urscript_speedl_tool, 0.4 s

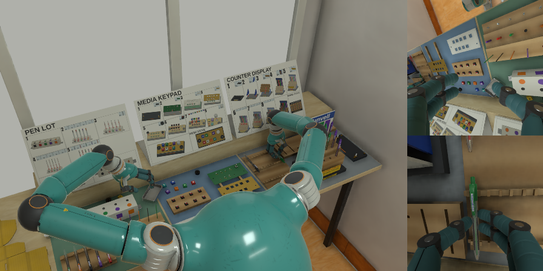R 361 1235 1387, 15 99 7, -88 17 -44, 8, tips 0 -13 146, 12 12 147, -12 12 147. L -223 1024 966, 44 86 23, -88 47 -7, 50, tips 0 34 145, 12 -33 147, -12 -32 146. Base. Camera 1259, 0 63 78, 100 0 0

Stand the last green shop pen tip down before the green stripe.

speedl(in_tool([0.000, -0.001, -0.006, 0.00, 0.00, 0.00]), a=5) # right
rq_move(255) # right
set_thumb([0.000, 0.023, -0.011]) # right
set_index([0.000, -0.010, -0.009]) # right
set_middle([0.000, -0.015, -0.009]) # right
speedl(in_tool([0.000, 0.000, 0.000, 0.00, 0.00, 0.00]), a=5) # left
rq_move(154) # left
set_thumb([0.000, 0.000, 0.000]) # left
set_index([0.000, 0.000, 0.000]) # left
set_middle([0.000, 0.000, 0.000]) # left
set_base([0.000, 0.000, 0.000])
